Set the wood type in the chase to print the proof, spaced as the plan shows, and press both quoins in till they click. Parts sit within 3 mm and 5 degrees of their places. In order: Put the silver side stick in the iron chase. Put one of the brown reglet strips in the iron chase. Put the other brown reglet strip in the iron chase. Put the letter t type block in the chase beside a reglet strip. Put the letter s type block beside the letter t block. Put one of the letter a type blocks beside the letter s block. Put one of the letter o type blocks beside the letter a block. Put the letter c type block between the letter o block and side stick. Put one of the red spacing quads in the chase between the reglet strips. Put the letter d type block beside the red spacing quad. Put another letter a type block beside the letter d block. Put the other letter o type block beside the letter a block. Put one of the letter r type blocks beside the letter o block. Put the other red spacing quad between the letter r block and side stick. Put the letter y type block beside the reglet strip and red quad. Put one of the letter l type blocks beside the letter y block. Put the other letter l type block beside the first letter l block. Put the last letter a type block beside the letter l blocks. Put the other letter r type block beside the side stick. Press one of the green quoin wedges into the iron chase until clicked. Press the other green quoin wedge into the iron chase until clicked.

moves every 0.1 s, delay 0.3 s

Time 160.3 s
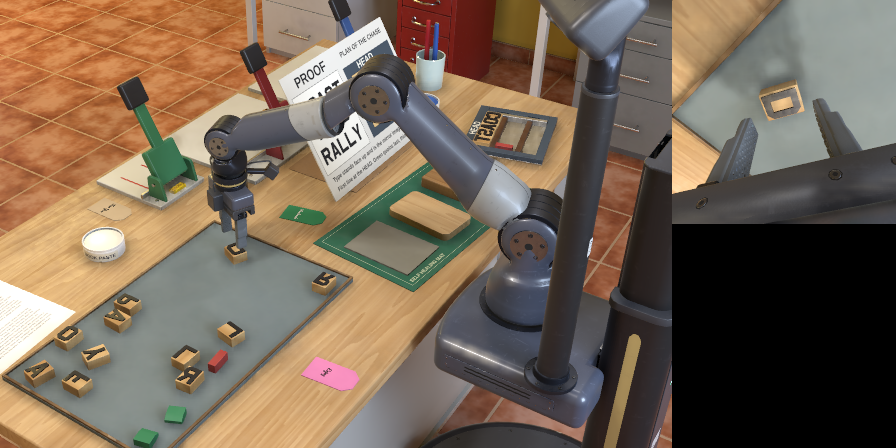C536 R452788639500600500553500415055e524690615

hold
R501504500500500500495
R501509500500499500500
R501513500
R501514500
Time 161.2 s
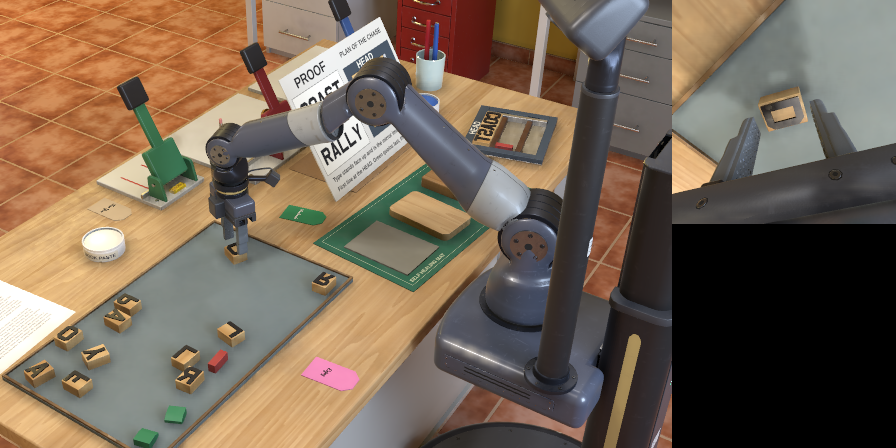C536 R452795640500600500554500416050e522693616

hold
hold
R501499501500500500485
hold
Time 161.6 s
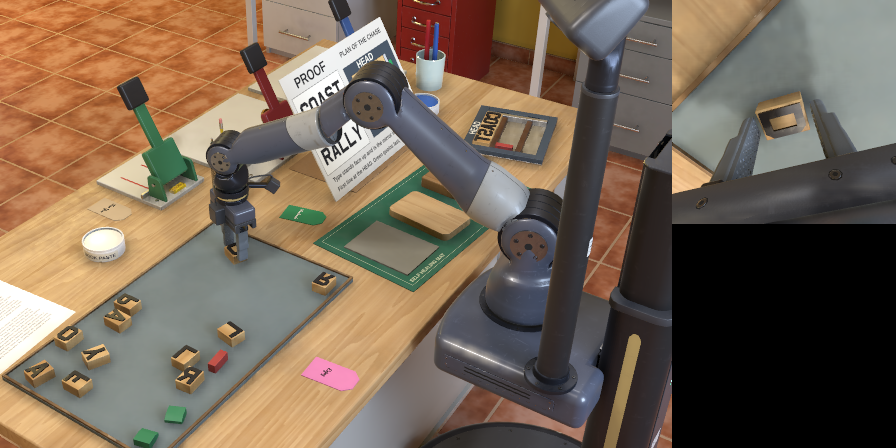C536 R452797640500600500554500416050e521694616

hold
hold
hold
hold
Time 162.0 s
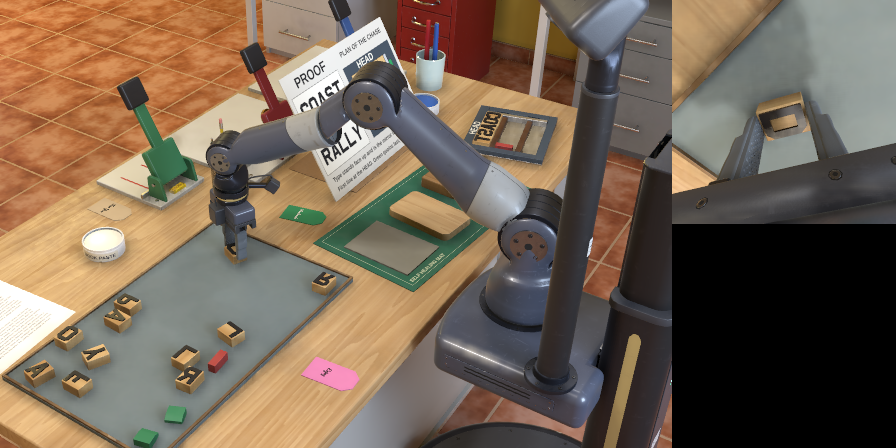C536 R452797640500600500554500416041e521694616

R502493499
R502486500
R502480501
R505477503499499500500
R514476509499498500500
R525478518500497500500
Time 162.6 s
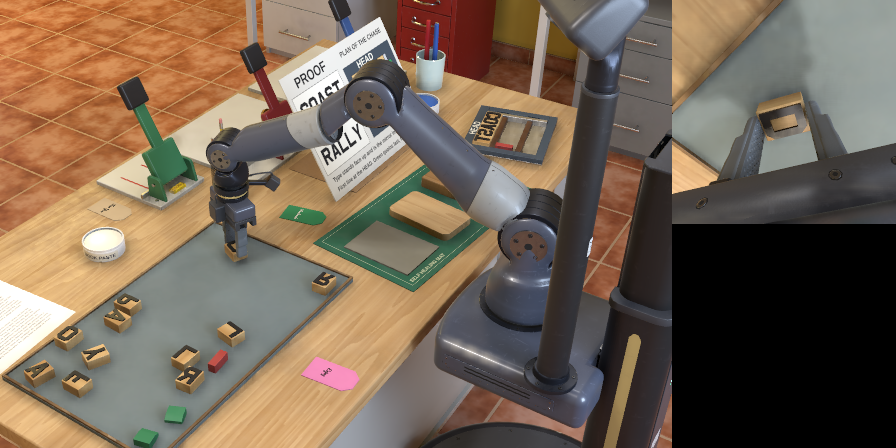C536 R452793640500600500554500416041e523692615

R537482526500496500500
R545484532500495500500
R548486534500494500500
R549487535500494500500
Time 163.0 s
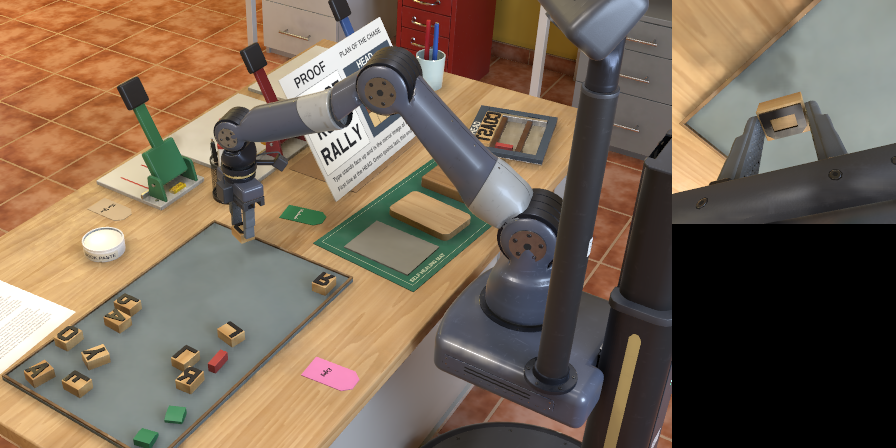C536 R462783647500600500558500418041e531683618

R549487535501494500500
R549487535501494499500
R550488535500494499500
R551490535500494500500
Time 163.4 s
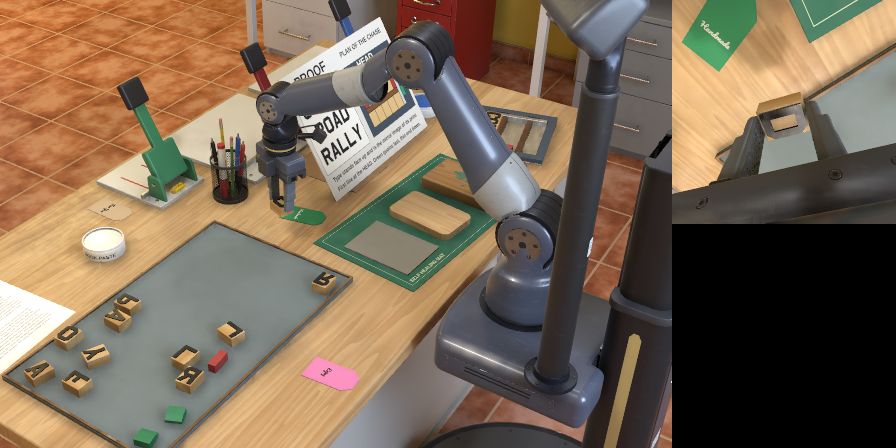C536 R483777663499600500565500424041e545675622

R550492535500495500500
R549494535500495499500
R550497536500494499500
R550499536501494500500
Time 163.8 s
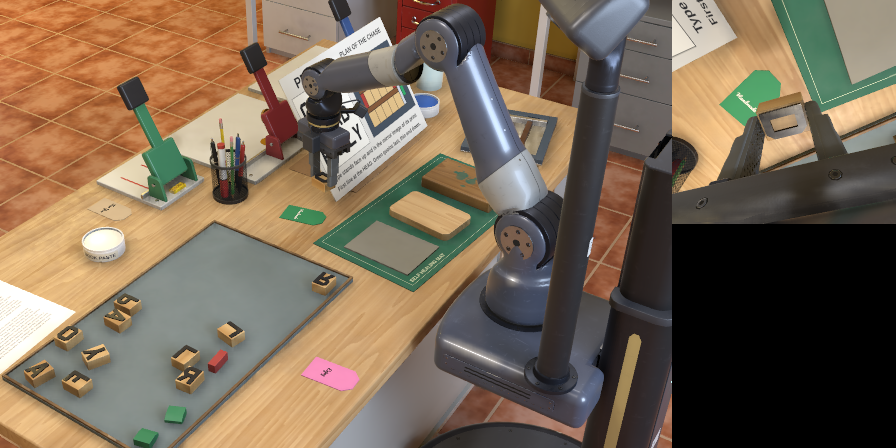C536 R502773676499600500571500429041e557670627

R549500535501494500500
R550501536500494499500
R550503536500494499500
R549505535501494500500
